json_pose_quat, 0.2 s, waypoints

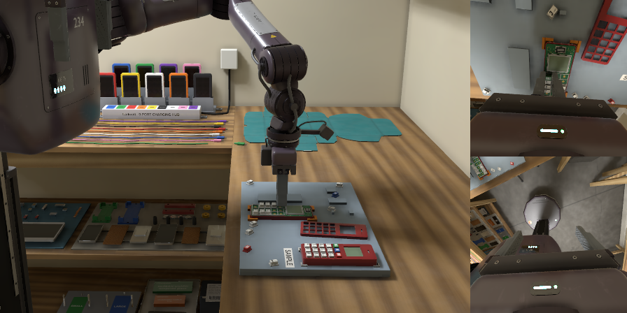R 229 -105 401, 0 0 -100, 0 -100 0, 110. L 456 253 45, 0 0 -100, 27 -96 0, 12. Base. Camera 697 -893 530, -27 91 -32, 96 29 0
{"right": {"position": [0.229, -0.105, 0.401], "rotation": [0.001, 1.000, 0.000, -0.001], "gripper": 0.110}, "left": {"position": [0.456, 0.253, 0.045], "rotation": [0.002, -0.991, -0.136, 0.002], "gripper": 0.012}, "base": [0.000, 0.000, 0.000]}

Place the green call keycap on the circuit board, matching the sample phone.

{"right": {"position": [0.230, -0.105, 0.401], "rotation": [0.001, 1.000, 0.000, 0.000]}, "left": {"position": [0.457, 0.253, 0.042], "rotation": [0.002, -0.990, -0.143, 0.001], "gripper": 0.009}, "base": [0.000, -0.001, 0.000]}
